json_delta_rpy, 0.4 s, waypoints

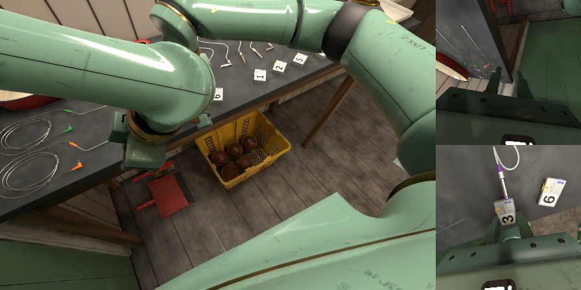R 521 -119 39, 2 3 -100, -9 -99 -4, 34. L 392 39 102, 29 49 -82, -94 33 -13, 30. Camera 162 -30 426, 47 -23 -85, -43 -90 0

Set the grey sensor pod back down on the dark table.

{"right": {"position": {"x": -1.5, "y": -1.2, "z": -17.0}, "rotation": {"roll": -2.3, "pitch": -3.5, "yaw": 7.9}, "grip": 0.00}, "left": {"position": {"x": -13.5, "y": 10.1, "z": -2.5}, "rotation": {"roll": 0.4, "pitch": 3.5, "yaw": 3.4}}}
